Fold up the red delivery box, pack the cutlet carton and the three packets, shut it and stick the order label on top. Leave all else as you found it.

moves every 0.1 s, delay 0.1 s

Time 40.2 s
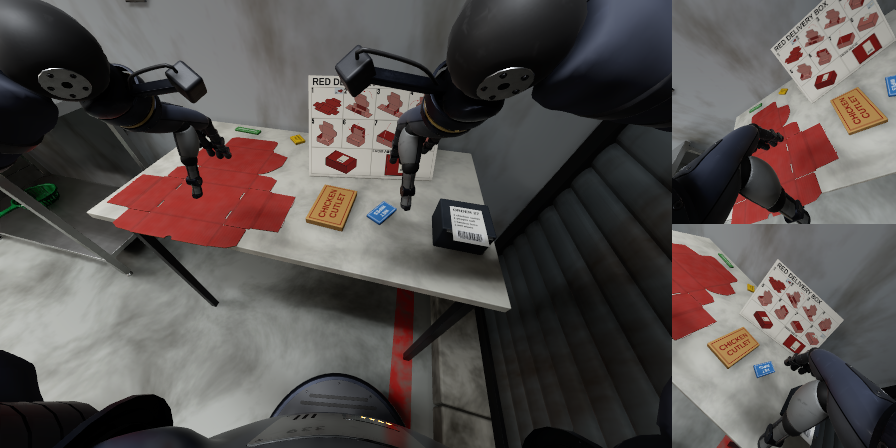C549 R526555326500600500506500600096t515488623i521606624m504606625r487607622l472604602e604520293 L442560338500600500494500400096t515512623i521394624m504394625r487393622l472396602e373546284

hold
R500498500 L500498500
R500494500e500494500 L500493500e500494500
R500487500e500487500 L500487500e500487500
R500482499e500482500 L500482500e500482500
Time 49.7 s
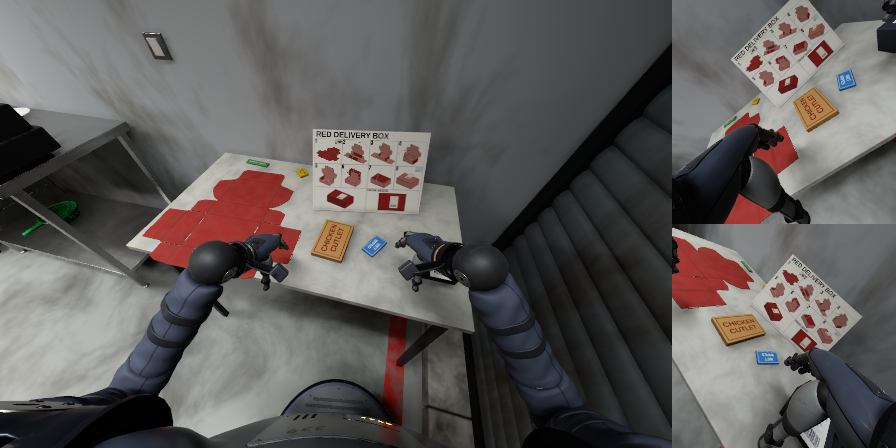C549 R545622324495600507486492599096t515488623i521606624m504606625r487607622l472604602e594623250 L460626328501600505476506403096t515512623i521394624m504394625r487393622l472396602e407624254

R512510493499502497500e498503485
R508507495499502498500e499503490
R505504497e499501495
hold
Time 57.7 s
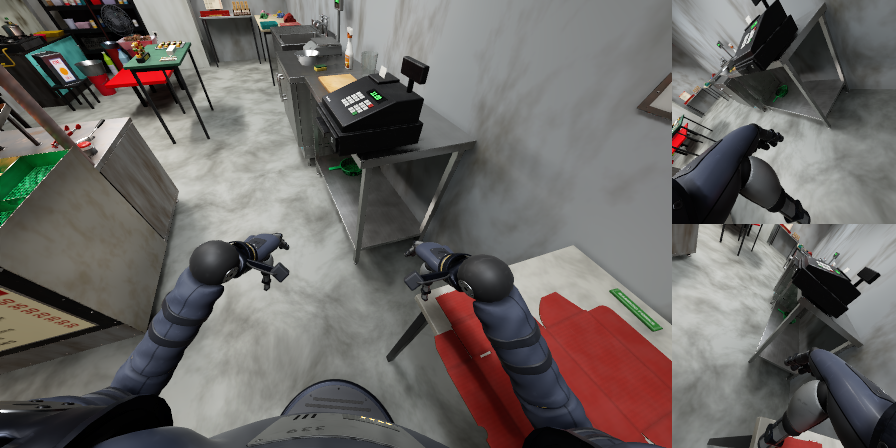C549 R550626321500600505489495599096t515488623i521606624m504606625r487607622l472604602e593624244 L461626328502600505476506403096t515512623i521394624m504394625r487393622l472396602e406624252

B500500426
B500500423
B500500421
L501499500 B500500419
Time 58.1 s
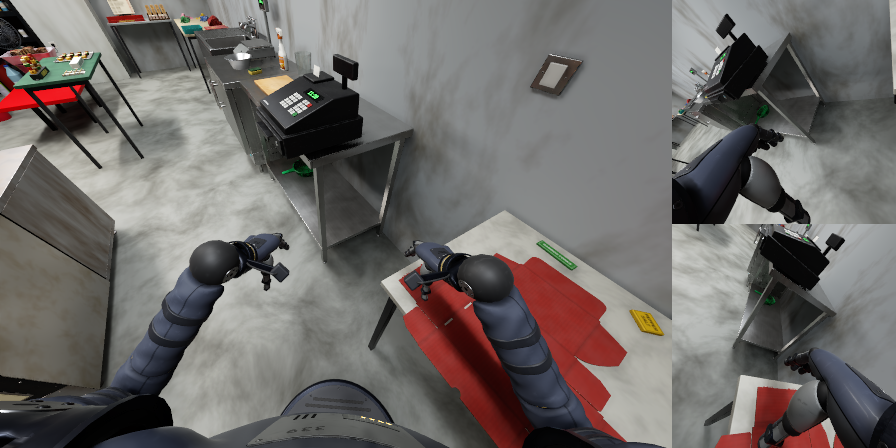C549 R550626321500600505489495599096t515488623i521606624m504606625r487607622l472604602e593624245 L461626328502600505476506403096t515512623i521394624m504394625r487393622l472396602e406624252

R501500499 B500500417
B500500416
B500500417
B500500418
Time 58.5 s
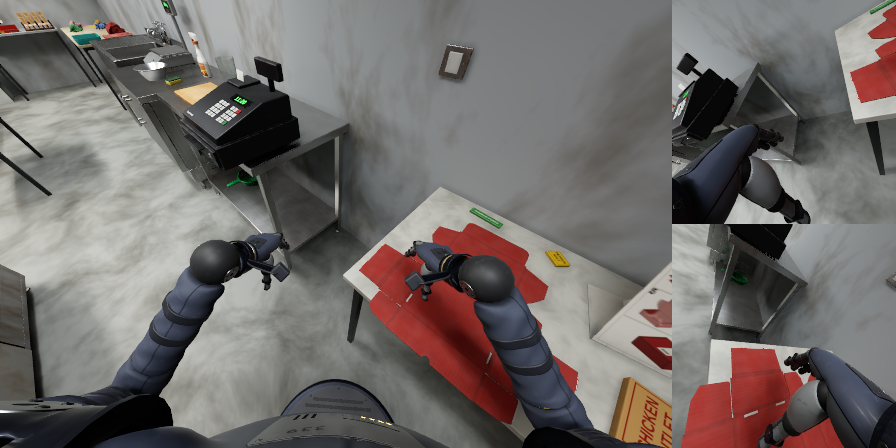C549 R551626321500600505489495599096t515488623i521606624m504606625r487607622l472604602e593624245 L461626328502600505476506403096t515512623i521394624m504394625r487393622l472396602e406624252

B500500419
B500500421
B500500424
B500500428
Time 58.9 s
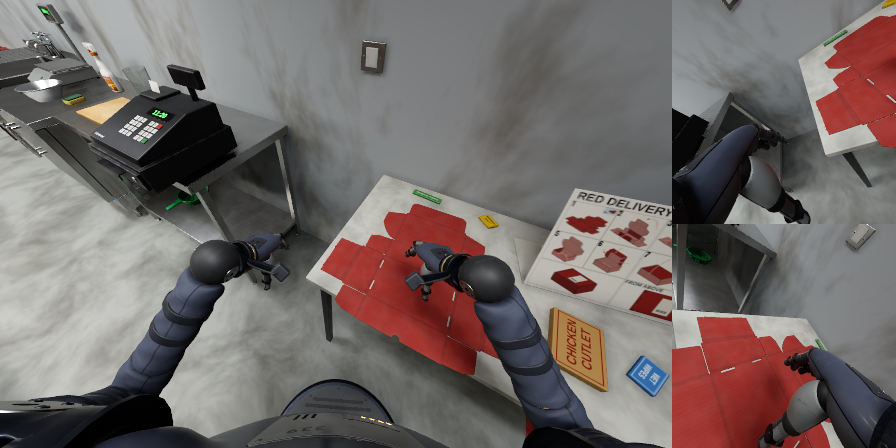C549 R551626321500600505489495599096t515488623i521606624m504606625r487607622l472604602e593624245 L461626328502600505476506403096t515512623i521394624m504394625r487393622l472396602e406624252

R499500500 B500500431
B500500435
B500500440
L499500500 B500500446
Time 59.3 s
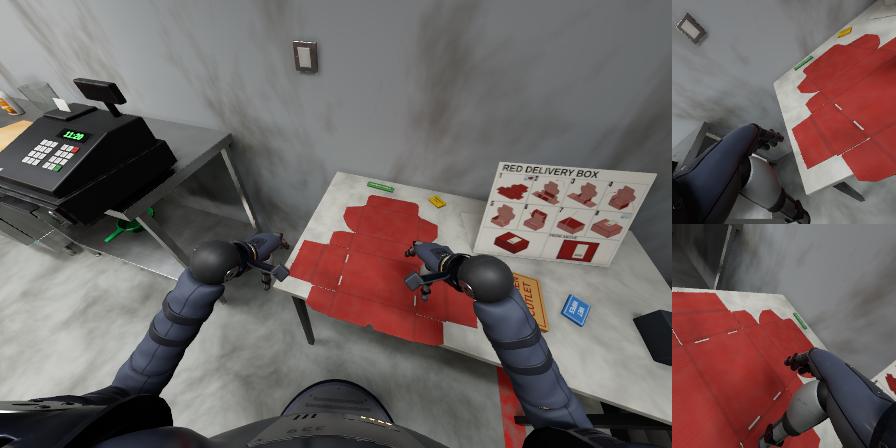C549 R550626321500600505489495599096t515488623i521606624m504606625r487607622l472604602e593624244 L461626328501600505476506403096t515512623i521394624m504394625r487393622l472396602e406624253

B500500451
B500500457
B500500463
L499500499 B500500470
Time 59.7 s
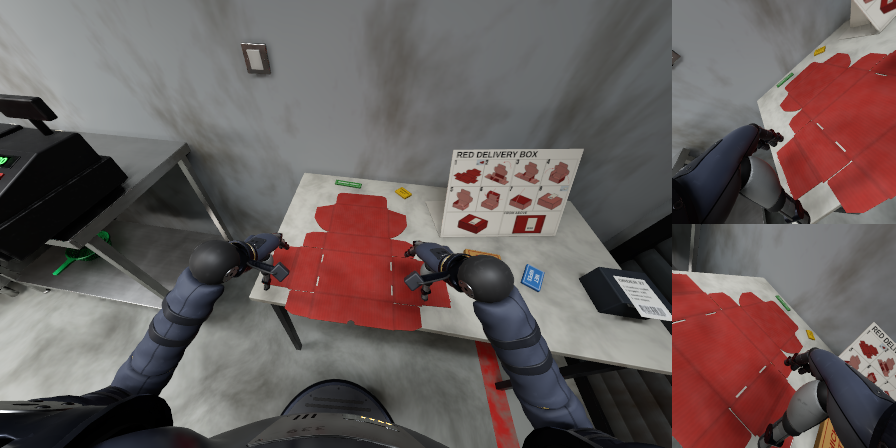C549 R550626321500600505489495599096t515488623i521606624m504606625r487607622l472604602e593624243 L461626328502600505476506403096t515512623i521394624m504394625r487393622l472396602e407624254

R499500500 B500500477
B500500484
R499499501 L499500500 B500500490
hold
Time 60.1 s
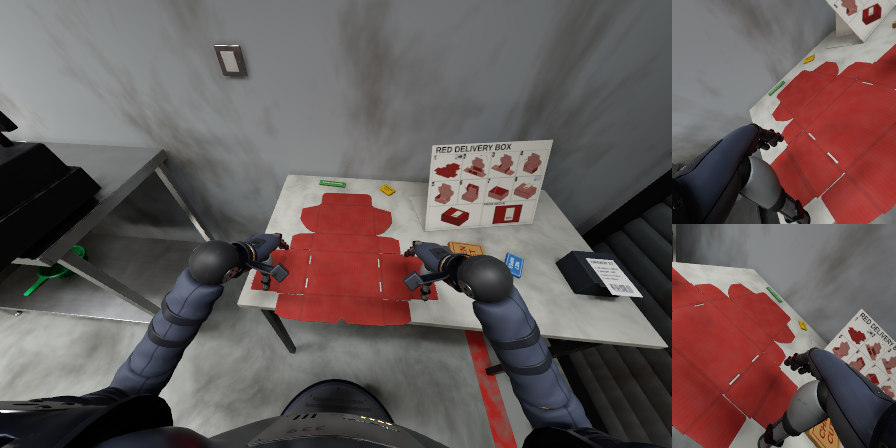C549 R550626321500600505489495599096t515488623i521606624m504606625r487607622l472604602e593624242 L460626328502600505476506403096t515512623i521394624m504394625r487393622l472396602e407624254

hold
hold
hold
Li499500500m500513500r500505501
Li497500500m500539491r500528499l501515506
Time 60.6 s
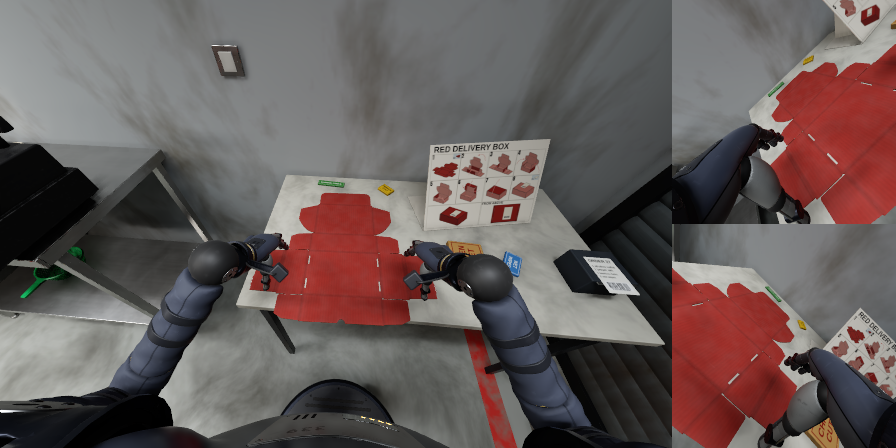C549 R550626322500600505489495599096t515488623i521606624m504606625r487607622l472604602e593624242 L460626328502600505476506403096t515512623i521394624m504394625r487393622l472396602e407624255

Li495500500m501556468r501560478l505546502
Li495500500m502546454r502558452l507563477
Lm502522460r504533448l506546454
Ll503518458
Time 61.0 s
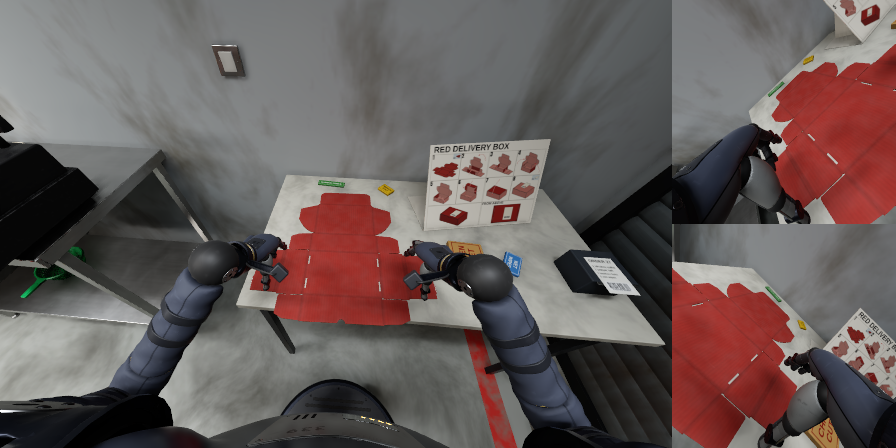C549 R550626322500600505489495599096t515488623i521606624m504606625r487607622l472604602e593624242 L460626328502600505476506403072t515512623i516395624m505454587r490458587l477455593e407624254

Ll500500480
Ll501500497
Lr500500499l501500498
Rt500501500i500499500m500499500r500499500 L501500500t500499500i500502501l501500497
R493505506500492500500t500503501r500498500l500499501 L506504496500500501500t500491502i500515502
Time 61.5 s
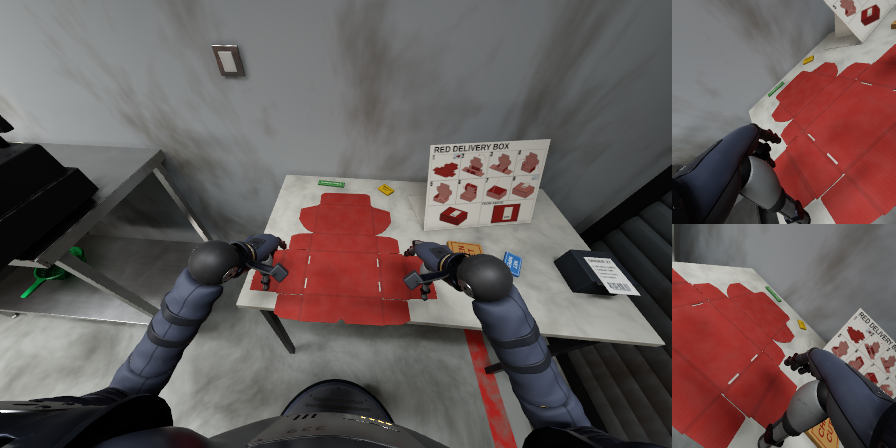C549 R550626322500600505489495599096t515488623i521606624m504606625r487607622l472604602e593624242 L460626328502600505476506403072t515512623i515395624m506456574r490460567l479461562e407624254

R481512515499480499500t500509502i500495501m500497500 L515511491501500502500t500488501i500517499
R474517521499473499500t500501500i500500501m500499500 L521516487501500502500t500486499i500513496
R472518523499470499500 L522517486501500502500t500489495i500510486
R472518523499470499500t500495499i500502500 L522516486501501503500t500489489i501511484
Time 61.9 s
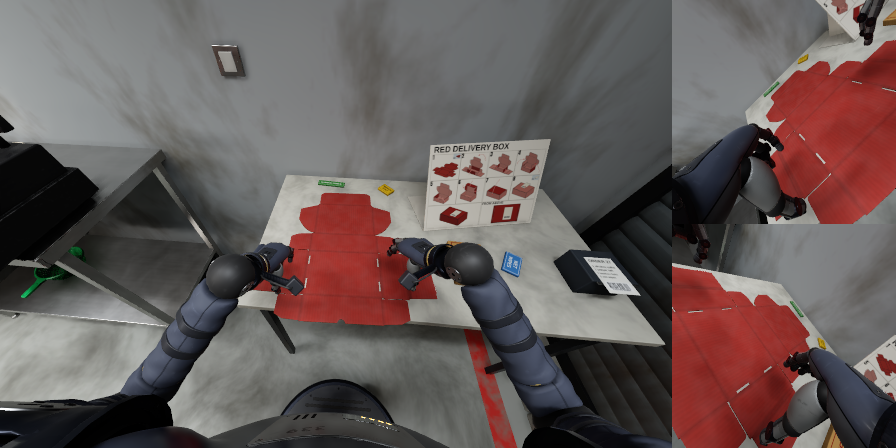C549 R542631328500600504459497591096t515493624i521603625m504604625r488605622l472603603e594623248 L467631323499600506476506403048t515498624i515413622m506456574r490460566l479461560e410626252

R471517523499470500500 L522516486501501503500t500488484i501510488
R471517523499470500500t500499500 L521516486502500502500t501489487i501503495
R472517523499470499500 L521517486502500502500t500495492i500502499
R471518523499470499500e480493536 L521517486501500503500t500497498
